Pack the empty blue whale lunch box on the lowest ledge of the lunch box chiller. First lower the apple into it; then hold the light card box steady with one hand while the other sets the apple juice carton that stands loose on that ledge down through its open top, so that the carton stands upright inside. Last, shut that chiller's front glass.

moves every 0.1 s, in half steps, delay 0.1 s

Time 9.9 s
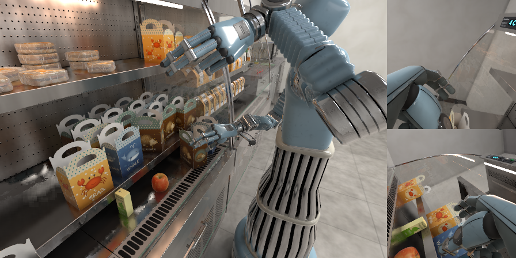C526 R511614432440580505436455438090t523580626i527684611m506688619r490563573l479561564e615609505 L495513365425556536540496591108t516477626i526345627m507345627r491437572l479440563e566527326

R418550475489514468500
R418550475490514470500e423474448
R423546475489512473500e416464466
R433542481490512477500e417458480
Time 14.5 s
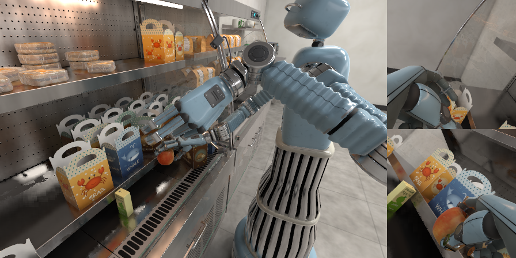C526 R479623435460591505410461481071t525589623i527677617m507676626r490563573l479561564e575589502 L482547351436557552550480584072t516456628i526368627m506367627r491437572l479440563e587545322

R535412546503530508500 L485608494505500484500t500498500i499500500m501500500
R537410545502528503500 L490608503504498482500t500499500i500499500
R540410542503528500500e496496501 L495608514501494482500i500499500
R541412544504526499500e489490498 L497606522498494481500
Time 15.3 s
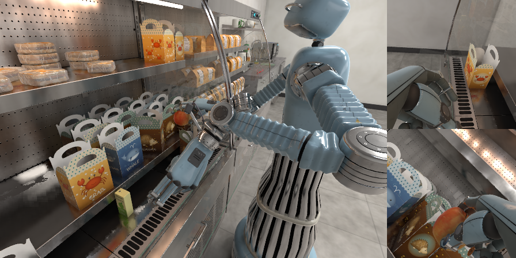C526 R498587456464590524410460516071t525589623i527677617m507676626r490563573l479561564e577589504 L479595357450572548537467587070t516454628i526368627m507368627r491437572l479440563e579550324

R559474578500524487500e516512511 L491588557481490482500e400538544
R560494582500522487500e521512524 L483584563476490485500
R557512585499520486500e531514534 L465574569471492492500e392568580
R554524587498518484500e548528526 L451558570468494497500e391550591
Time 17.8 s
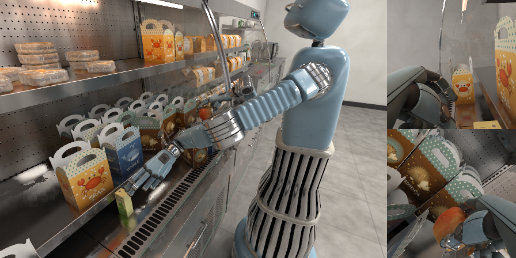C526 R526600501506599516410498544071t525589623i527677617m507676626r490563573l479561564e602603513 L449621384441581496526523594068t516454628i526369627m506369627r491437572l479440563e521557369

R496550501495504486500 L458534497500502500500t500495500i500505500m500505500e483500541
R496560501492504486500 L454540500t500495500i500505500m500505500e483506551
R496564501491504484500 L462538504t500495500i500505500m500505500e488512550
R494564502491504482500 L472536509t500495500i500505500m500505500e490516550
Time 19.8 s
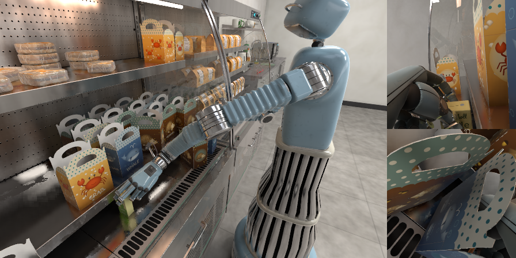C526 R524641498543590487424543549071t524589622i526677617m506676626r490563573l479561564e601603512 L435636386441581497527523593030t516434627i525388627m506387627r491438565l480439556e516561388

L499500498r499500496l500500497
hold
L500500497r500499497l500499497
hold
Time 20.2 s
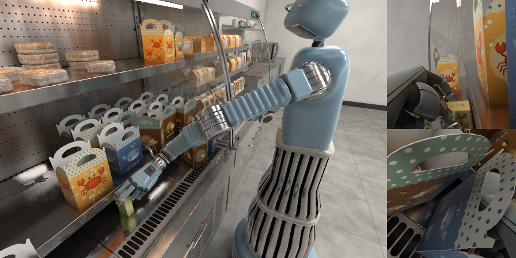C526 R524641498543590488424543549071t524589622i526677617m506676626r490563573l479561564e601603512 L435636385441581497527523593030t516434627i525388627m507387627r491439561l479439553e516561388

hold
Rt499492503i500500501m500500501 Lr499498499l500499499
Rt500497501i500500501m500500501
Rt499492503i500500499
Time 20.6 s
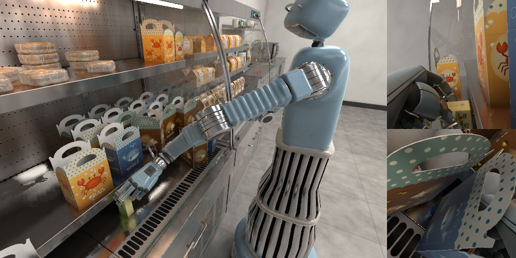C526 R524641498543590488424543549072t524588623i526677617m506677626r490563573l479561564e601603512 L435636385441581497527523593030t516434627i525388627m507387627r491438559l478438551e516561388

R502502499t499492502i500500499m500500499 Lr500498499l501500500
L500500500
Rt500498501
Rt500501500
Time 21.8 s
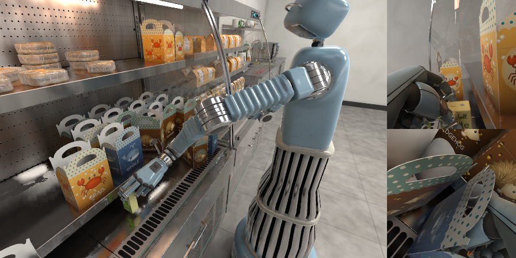C526 R523634499538592493420536548078t523582625i526677616m506676626r490563573l479561564e601602514 L442629386441581500532523592030t516434627i525388627m507387627r491436558l478437551e515552380

R508432504516492518500 L562496571500532500500e490470510
R510426503514494522500 L560498572500534500500e491480514
R510418500514494522500t500499500 L561498574500534500500e491488522
R509412498513496523500 L561498574500532500500e488484534
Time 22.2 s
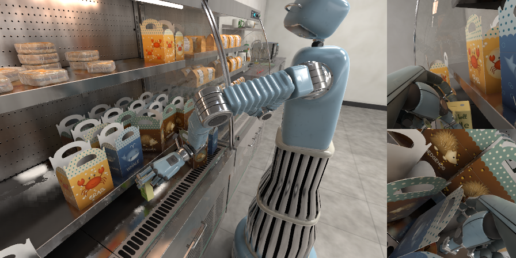C526 R524619501524597507414518547078t523582626i526677616m506676626r490563573l479561564e602601518 L455628400443581513552523582030t516434627i525388627m507387627r491436558l478437551e513546381

R507412500511496522500 L559500574500532500500e486482551
R506416501510496520500 L555502569500532500500e484478565
R504434499509496516500 L543514553500524500500e488492567
R504456499506498511500e490498493 L528528534500516500500e495510556
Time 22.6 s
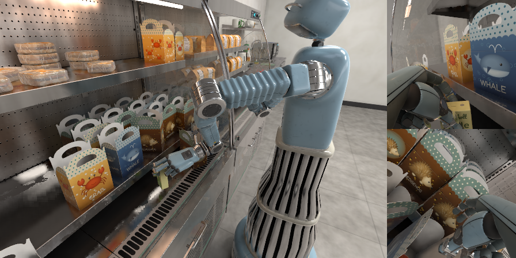C526 R525600501507598516411499545079t523582625i526677616m506676626r490563573l479561564e599597522 L468628417447581527570523567030t516434627i525388627m507387627r491436558l478437551e510542391

R500476500e497504487 L515532516e501520537
Re498504491 L506528505e502520519
L501516502
hold
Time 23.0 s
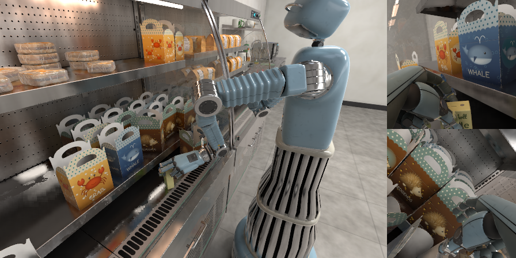C526 R525594501502598518411493544079t523581625i526677616m506676626r490563573l479561564e597597521 L472635421449581531575524562030t516434627i525388627m507387627r491436558l478437551e510546400

hold
L502498499
Rt497488503i500474510m501474504r500500499l501500499 Lt501495500i500503500m500504499
Rt493465502i499455511m501456501 Lt500498500i500501500m500501500
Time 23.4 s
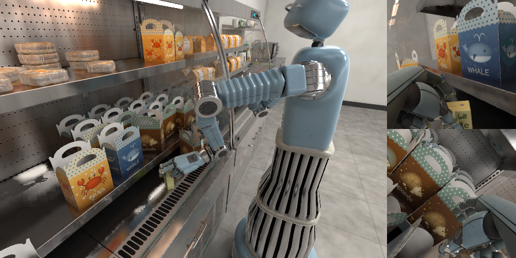C526 R525594501502598518411493544078t523581626i526676617m506676626r490563573l479561564e597597520 L472635422449581531575523562030t516434627i525388627m507387627r491436558l478437551e510546400

Lt500501500i500499500m500499500
Lt500503500i500497500m500497500
Lt500505501i500495500m500495500
Lt500517501i500482500m500483500r500499504l501502504
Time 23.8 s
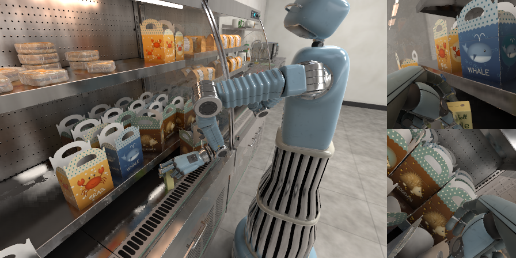C526 R525594501502598518411493544070t516546630i525633627m507633627r491563572l479561563e597597520 L472635421449581531575523562034t516436627i525386627m507385627r491436558l478437551e510546400

Lt501524500i500473500m500474500r500501505l500501504
Rt500500499 Lt500526501i500469500m500469500r500501510l501500506
Rt500499500 Lt500525499m500477499l501500503
Li500487499m500487499r499499505l502502505
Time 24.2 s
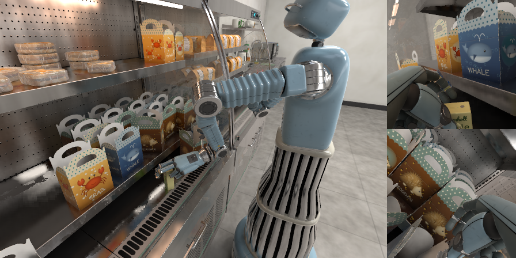C526 R525594501502598518411493544069t516547628i525632627m507633627r491563572l479561563e597597520 L472635421449581531575523562091t516461629i525354628m507354628r491437566l479438556e510546400

Lt500512498m500495499r500500503l501502504
Ll501501504
Lr500500502
Lr500500502l501499502
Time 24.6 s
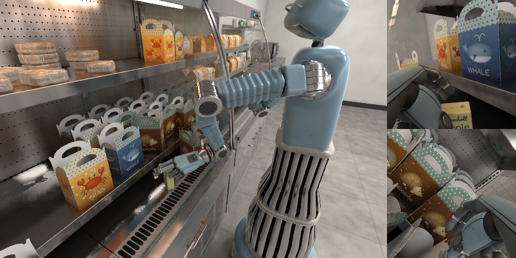C526 R525594501502598518411493544070t516546628i525632627m507633627r491563572l479561563e597597520 L472635421449581531575523562108t516476627i525346627m507346627r491437570l479440561e510546400

Lt500500499
hold
L500500500
Lt500501500
L502498499
L507488492
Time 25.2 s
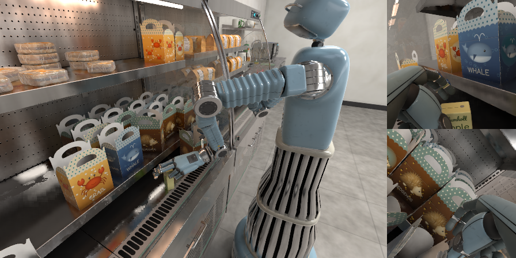C526 R525594501502598518411493544070t516546628i525632627m507633627r491563572l479561563e597597520 L472635421449581531575523562108t516476626i525346627m507346627r491437572l480439563e510546400

L512474486
L520464480e496466491
L529458475e496460491
L539456472500498497500e497460482
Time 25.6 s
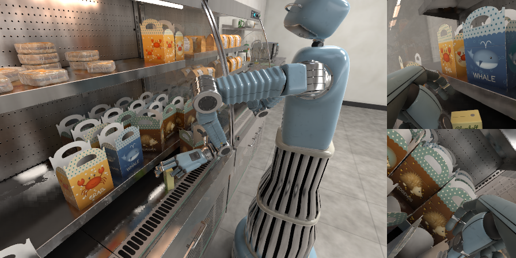C526 R525594501502598518411493544070t516546628i525632627m507633627r491563572l479561563e597597520 L476629418449581531575523562108t516477626i525346627m507346627r491437572l480439563e510542398

L547460469504492495500
L542474463507484490500
L530490460508478484500
L520502457508476481500
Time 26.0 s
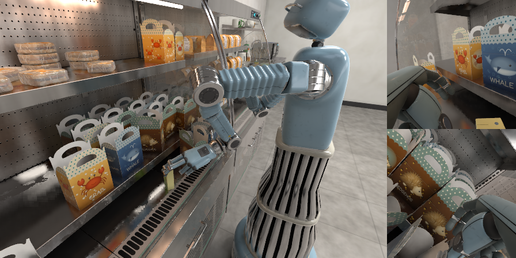C526 R525594501502598518411494544070t516546628i525632627m507633627r491563572l479561563e597597520 L485622410452583529571517569108t516477626i525346627m507346627r491437572l480439563e509534393

R500500497500498500500 L516508458510474480500
R493498485501496502500 L517510459511472479500
R484496469500492503500 L519510463510472480500
R471496449498484504500 L524510462510474480500e515486451
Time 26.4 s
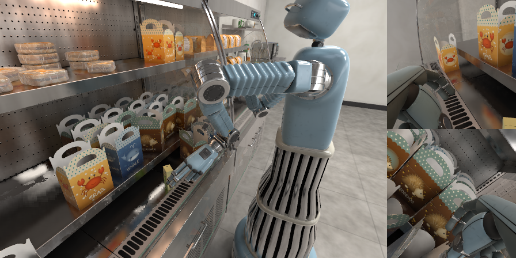C526 R523594499501598519410493542070t516546628i525632627m507633627r491563572l479561563e597597520 L489624401459587527557501582108t516477626i525346627m507346627r491437572l480439563e511529383

R462496431496478505500 L524508462511474479500e522490440
R454492417496474505500 L528506464511472479500
R450492412496472508500 L530504467510472480500
R449498410496472508500 L531504469510474480500
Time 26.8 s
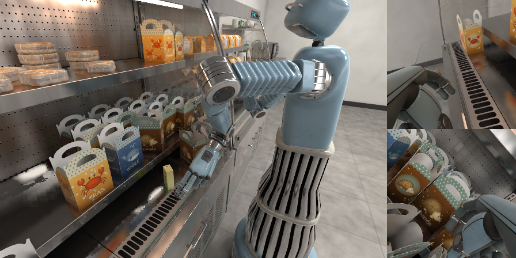C526 R514592483495598516404490526070t516546628i525632627m507633627r491563572l479561563e591596514 L495626393468591527537486592108t516477626i525346627m507346627r491437572l480439563e515526372

R449504410496472508500e473494475 L533500470510474480500
R451510409494470509500e471484492 L535498471510474480500
R452518411493470508500e465468514 L537498472510474480500
R453528415493470508500e467466515 L537496476511472479500
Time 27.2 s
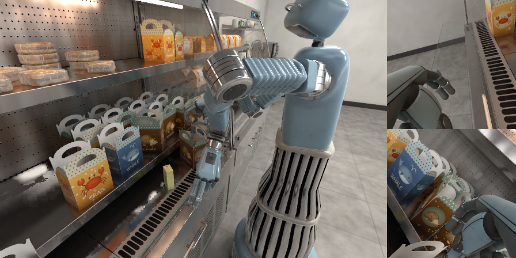C526 R503594463486598512401485506070t516546628i525632627m507633627r491563572l479561563e584594509 L503627386476593528515475596108t516477626i525346627m507346627r491437572l480439563e520522364

R453538418494470509500e479482499 L539494478511472479500
R454546420494472509500e489498486 L540490480510474480500
R455550421493472508500 L538488481510474480500
R456552423493470508500 L533488485509476483500
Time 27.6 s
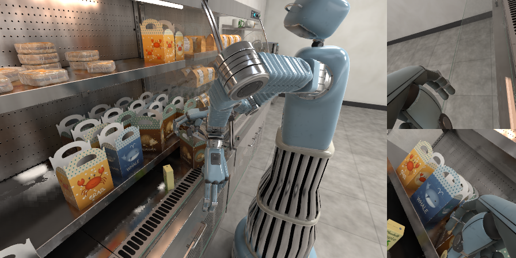C526 R492603444479598505403480485070t516546628i525632627m507633627r491563572l479561563e578589509 L512625382484593532490466594108t516477626i525346627m507346627r491437572l480439563e526518356

R457554424496470508500 L529490488509480486500
R461550429496474508500 L518494494506490491500
R464546437495476506500
R472536453495482506500
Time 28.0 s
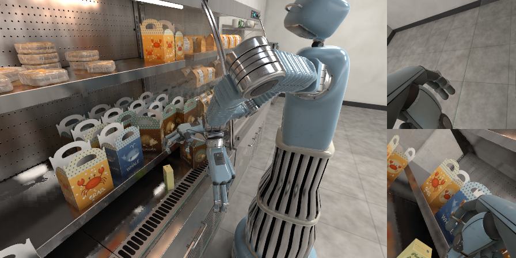C526 R482614428475597498409476466070t516546628i525632627m507633627r491563572l479561563e575589502 L517623380488593536476463590108t516477626i525346627m507346627r491437572l480439563e531515351

R481524469496488505500
R491510484
R498502497498498501500
hold
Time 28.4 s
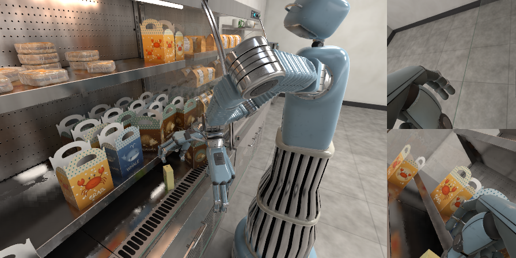C526 R479618422473596495413473460070t516546628i525632627m507633627r491563572l479561563e573588498 L517623380488593535476463590108t516477626i525346627m507346627r491437572l480439563e531515351

hold
R493510500t500505500i500495500m500495500 L507500502504496495500
R484522502500498500500 L512500503507494490500
R475532504500494500500t500505500i500495500m500495500 L516500505510492487500
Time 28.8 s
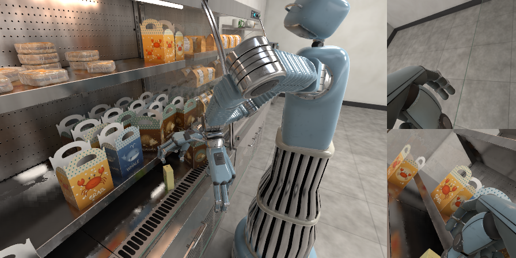C526 R477620422473596494413473459065t516548628i525630627m507630627r491563572l479561563e573588497 L518623380490592537474462589108t516477626i525346627m507346627r491437572l480439563e531515351

R471540505500494500500t500505500i500495500m500495500e486484491 L519500508513490485500
R480544503t500505500i500495500m500495500e487486490 L520498510515490483500
R490542500500498500500t500505500i500495500m500495500e491490492 L520496510515490483500
R496536501t500505500i500495500m500495500e494494492 L520494510515490483500
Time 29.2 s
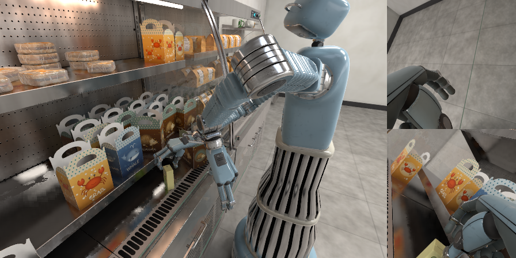C526 R472629422473596493414473456053t516554628i525623627m507624627r491563572l479561563e570585495 L522623383498589546463457582108t516477626i525346627m507346627r491437572l480439563e533514348

R498528501t500504500i500495500m500495500e496496495 L520492510515490483500
R501516502t500504499i500495500m500495500e498498497 L518488511515490483500
Rt500504499i500495500m500495500e500498500 L518486511517490482500
Rt500504499i500495500m500495500 L517486512515490483500
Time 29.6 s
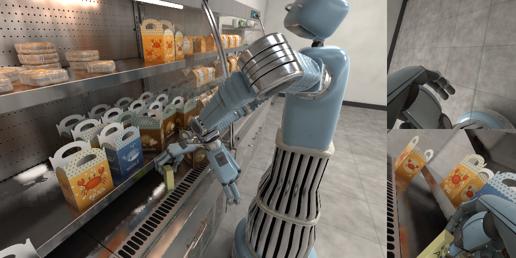C526 R472634422473596493414473456042t516559627i525617627m507618627r491563572l479561563e569584494 L527621385505583556451453574108t516477626i525346627m507346627r491437572l480439563e536514346

Rt500505499i500495500m500495500 L516486511515492483500
Rt500505499i500495500m500495500 L513486510512492486500
Rt500499500i500499500m500499500 L510488510510494490500
Rt500501500i500499500m500499500r500500499l501500499 L506494505506496495500
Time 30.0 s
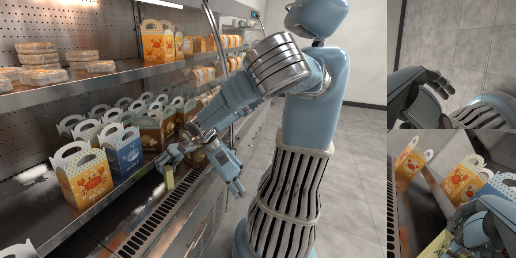C526 R472634422473596493414473456032t516565627i526613628m507613627r491563572l479561563e569584494 L530617388510576564441453565108t516477626i525346627m507346627r491437572l480439563e539513344

Rt500504500i500497499m500497499r500500496l501500496
Rt500507499i500496499m500496499
Rr500500496l501500496
Rt500507499i499495499m500495499r500500496l501500497
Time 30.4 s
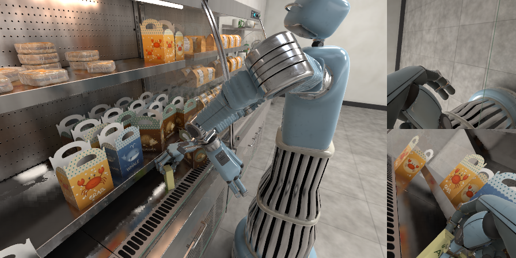C526 R472634422473596493414473456030t516566627i526612627m507613627r491563568l480561560e569584494 L530617388510575566439452563108t516477626i525346627m507346627r491437572l480439563e539513344

Rl501500497
Rr499500496l500500497 L501498502
Rr499500496l500500497 L502498503
hold
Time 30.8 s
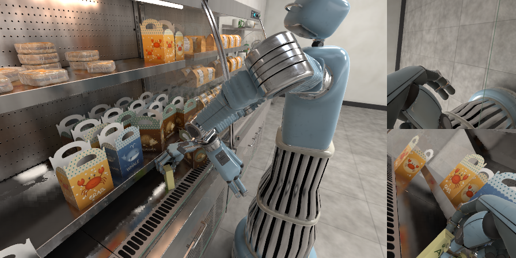C526 R472634422473596493414473456030t516566627i525612627m507613627r491562564l479562556e569584494 L531617389510575566439452563108t516477626i525346627m507346627r491437572l480439563e539513344

Rr500500496l500500497
hold
Rr500501497l500501497
R502490499
R504474499r499502499e489484518
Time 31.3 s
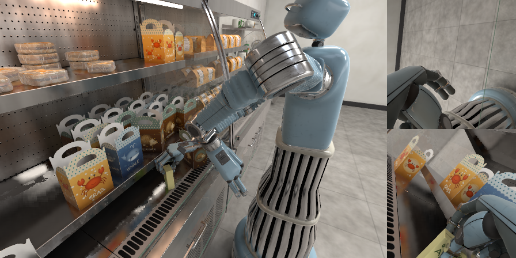C526 R472634422473596493414473456030t516566627i525612627m507613627r491562559l478562552e569584494 L531617389510575566439452563108t516477626i525346627m507346627r491437572l480439563e539513344

R510452500498502501500e486478531
R515434503497506502500e493484533
R521428504496512505500r499502499l501500499e505502524 L502502509503498498500
R523434507493522510500e522526506 L503506523509494496500
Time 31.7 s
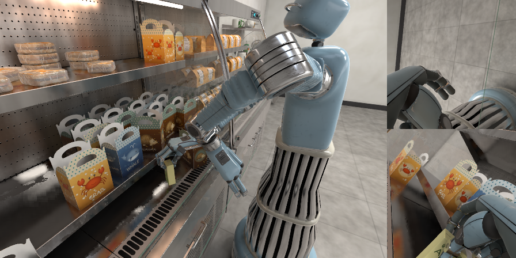C526 R474625422472596493414471458030t516566627i525612627m507613627r490563558l478563551e568581499 L531617389510575566439452563108t516477626i525346627m507346627r491437572l480439563e539513344

R526442511491528514500e534540492 L502510542516490495500
R526442518489532516500e535540486 L503514560524484495500
R528436527490534513500 L502514572526480495500
R530432533490534513500 L500512576528480494500
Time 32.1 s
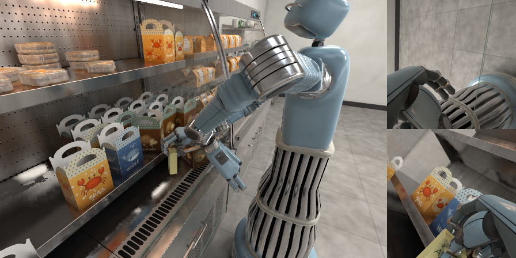C526 R479611425462592493411461478030t516566627i525612627m507613627r490565557l478563551e574588499 L531619398507566575433448553108t516477626i525346627m507346627r491437572l480439563e536515346

R532424539491532512500 L499510578530480493500
R532418546492532509500 L499508578531478494500
R534412552493530508500e505504496 L502506579531478494500
R534414555494526505500e496498501 L504504578532478496500
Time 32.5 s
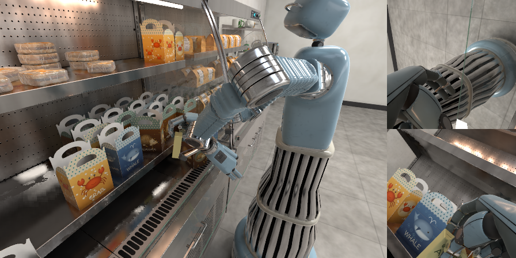C526 R485595434453588497412453503030t516566627i525612627m507613627r490565557l478563551e579593497 L530621416497548587423443529108t516477626i525346627m507346627r491437572l480439563e532520348

R532416561497522502500e494494505 L504502578532478499500e490526507
R534424567500520500500e493494508 L507500578532478499500
R535434576502520499500e495494516 L512498579532480499500
R537450585500520497500e502496526 L519498581532480499500
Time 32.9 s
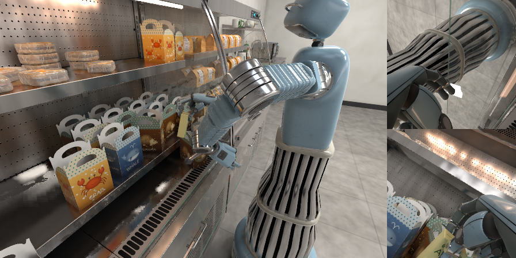C526 R492577447451587502415451519030t516566627i525612627m507613627r490565557l478563551e578592499 L530620433483527595419441503108t516477626i525346627m507346627r491437572l480439563e529526350

R539466591502518496500e511500537 L525500582533478500500
R538484596505516496500e521504547 L530502583531478501500
R538500599506514495500e532510556 L536504586531480501500
R538512599508512494500e545514556 L540508592531480501500
